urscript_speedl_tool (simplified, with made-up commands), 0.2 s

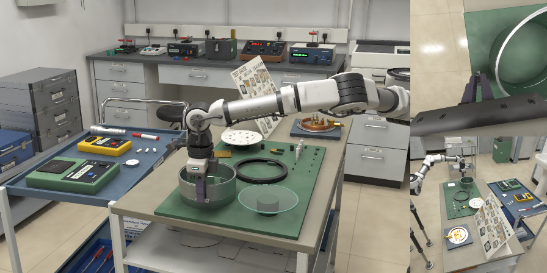R -21 561 1058, 0 100 0, 22 0 98, 11. Base. Camera 632, -1 35 94, 100 2 0

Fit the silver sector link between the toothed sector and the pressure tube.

speedl(in_tool([-0.021, 0.046, -0.178, -0.01, -0.01, 0.02]), a=5)
rq_move(255)
set_base([0.000, 0.000, 0.00])
